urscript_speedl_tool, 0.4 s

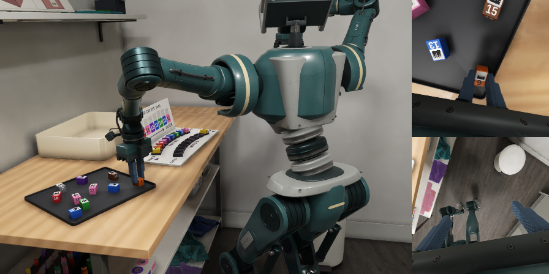R 350 179 1649, 0 100 0, 89 0 46, 110. L -233 465 1103, 1 100 0, 56 -1 83, 19. Base. Camera 1314, -1 29 96, 100 4 0

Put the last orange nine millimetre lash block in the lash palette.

speedl(in_tool([0.000, 0.000, 0.000, 0.00, 0.00, 0.00]), a=5) # right
rq_move(0) # right
speedl(in_tool([0.000, 0.000, -0.039, 0.00, 0.00, 0.00]), a=5) # left
rq_move(219) # left
set_base([0.000, 0.000, 0.000])
